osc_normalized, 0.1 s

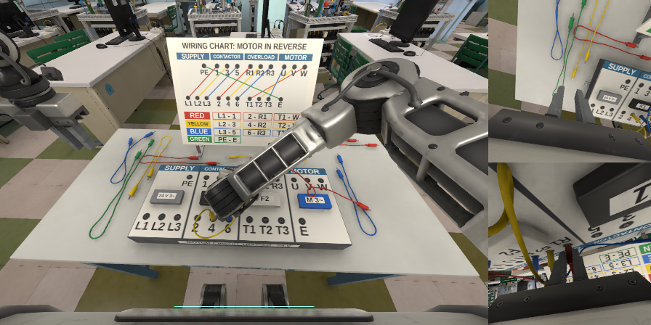R 410 -16 80, 70 -25 -66, 34 94 0, 12. L 410 400 215, 0 1 -100, 0 -100 -1, 21. Base. Head 0 50. Camera 115 0 495, 64 0 -76, 0 -100 0

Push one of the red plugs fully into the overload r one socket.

[-0.001, 0.001, -0.014, -0.004, 0.000, -0.002, 0.88, 0.000, 0.000, 0.000, 0.000, 0.000, 0.000, 0.61, 0.000, 0.000, 0.000, 0.000, 0.000]
